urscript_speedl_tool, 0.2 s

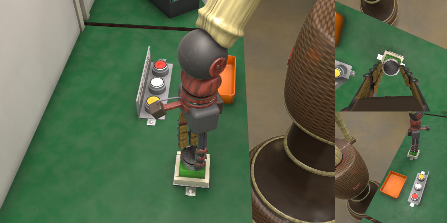R 49 647 443, -1 100 0, 31 0 -95, 55. Camera 738, -1 76 65, 100 1 0

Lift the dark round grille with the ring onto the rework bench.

speedl(in_tool([-0.001, -0.002, 0.002, 0.00, 0.00, 0.00]), a=5)
rq_move(167)
